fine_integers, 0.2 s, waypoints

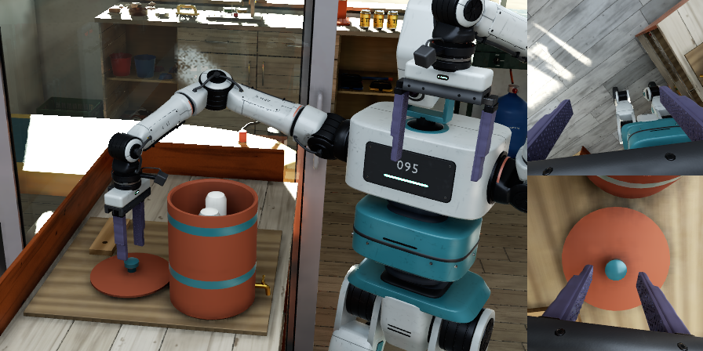R 411 -568 96, 0 0 -100, 98 21 0, 64. L 416 146 501, 0 0 -100, 0 -100 0, 128. Base. Camera 1486 490 945, -77 -49 -40, -55 84 3
41073,-56767,9569,19789,24400,-25,6446,41552,14558,50124,31404,23,11,12800,0,0,0

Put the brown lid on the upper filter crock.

41173,-56717,5055,19793,24395,-25,6146,41553,14652,50143,31401,26,7,12800,-28,8,-1
